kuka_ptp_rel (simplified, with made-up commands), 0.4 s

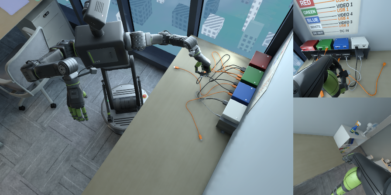R joints 123 19 -77 79 -96 101 -121, 501 -50 525, 0 0 -100, 100 0 0, 96, tips 15 -12 123, 21 106 124, 4 106 125, -13 107 122, -28 104 102. L joints -39 30 78 124 53 -81 50, 211 603 204, 47 -15 -87, -30 -95 1, 8, tips 18 -30 108, 18 -59 110, 7 -45 62, -10 -42 56, -22 -42 51. Torso joints 474. Base. Camera 989 278 1526, -45 -3 -89, 9 99 -8

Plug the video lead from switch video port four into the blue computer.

L: PTP_REL {A1 6.27, A2 5.52, A3 -10.25, A4 -1.40, A5 -24.17, A6 -8.67, A7 25.31}
L: GRIP(0.0)
